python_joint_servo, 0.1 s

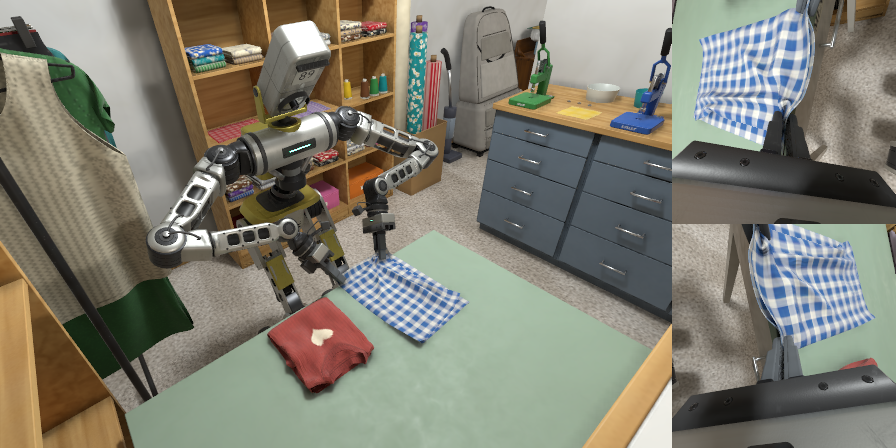R joints 70 54 -99 133 -153 52 -1, 398 -89 798, 54 42 -73, 80 0 60, 3. L joints 53 48 -81 132 -152 63 -9, 396 65 795, 54 -40 -74, -81 0 -59, 8. Torso joints 322. Base. Camera 1036 -527 1523, -68 47 -57, 60 79 -7
right.servo_j([1.228, 0.950, -1.732, 2.321, -2.671, 0.915, -0.011])
right.gripper.move(0.003)
left.servo_j([0.928, 0.840, -1.411, 2.297, -2.660, 1.095, -0.159])
left.gripper.move(0.008)
torso.move(0.322)
base.move(0.000, 0.000, 0.000)

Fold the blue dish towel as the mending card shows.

right.servo_j([1.227, 0.944, -1.737, 2.312, -2.660, 0.914, -0.015])
right.gripper.move(0.000)
left.servo_j([0.930, 0.839, -1.410, 2.295, -2.656, 1.093, -0.161])
left.gripper.move(0.003)
